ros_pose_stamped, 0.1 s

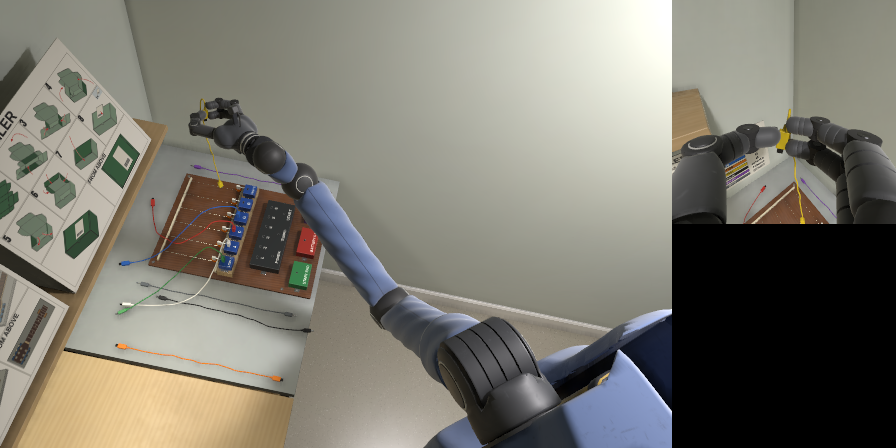R 274 -1132 527, 31 -93 -22, -95 -29 -9, 5, tips 0 -16 158, 15 12 160, -15 13 160. Base. Camera 505 -137 1557, -32 -45 -83, -90 42 12
pose: {position: {x: 0.2744, y: -1.1319, z: 0.5272}, orientation: {x: 0.609, y: -0.486, z: 0.525, w: 0.342}}
gripper: {position: 0.0053}
thumb: {thumb_x: 0.0000, thumb_y: -0.0156, thumb_z: 0.1584}
index: {index_x: 0.0152, index_y: 0.0116, index_z: 0.1601}
middle: {middle_x: -0.0152, middle_y: 0.0127, middle_z: 0.1603}
base: {forward: 0.0000, left: 0.0000, turn_left: 0.000}

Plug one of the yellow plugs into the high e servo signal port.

pose: {position: {x: 0.2651, y: -1.1868, z: 0.5136}, orientation: {x: 0.629, y: -0.467, z: 0.542, w: 0.304}}
gripper: {position: 0.0000}
thumb: {thumb_x: 0.0000, thumb_y: -0.0116, thumb_z: 0.1564}
index: {index_x: 0.0152, index_y: 0.0086, index_z: 0.1585}
middle: {middle_x: -0.0152, middle_y: 0.0080, middle_z: 0.1580}
